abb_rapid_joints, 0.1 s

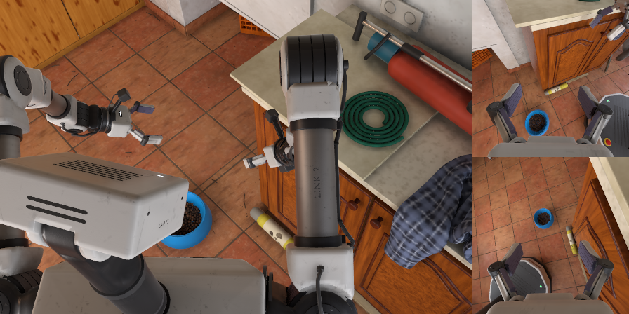R joints 125 -2 121 131 -35 23, 545 -146 780, 42 44 -79, 53 -83 -17, 96. L joints 117 10 95 85 -52 25, 624 143 816, 29 -79 -54, -94 -34 -1, 96. Torso joints 561. Camera -119 -188 1807, 54 9 -84, 5 -100 -8
T_ROB_R: MoveAbsJ [125.3,-1.8,121.0,130.8,-35.4,22.7], vmax, fine, tool0;
T_ROB_R: g_MoveTo 96.0;
T_ROB_L: MoveAbsJ [117.2,10.1,95.4,84.8,-51.7,25.4], vmax, fine, tool0;
T_ROB_L: g_MoveTo 96.0;
Set_torso [560.9];

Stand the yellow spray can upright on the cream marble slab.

T_ROB_R: MoveAbsJ [125.9,-1.7,121.2,130.3,-35.2,23.2], vmax, fine, tool0;
T_ROB_L: MoveAbsJ [117.8,10.1,95.6,84.5,-51.6,25.8], vmax, fine, tool0;
Set_torso [537.2];
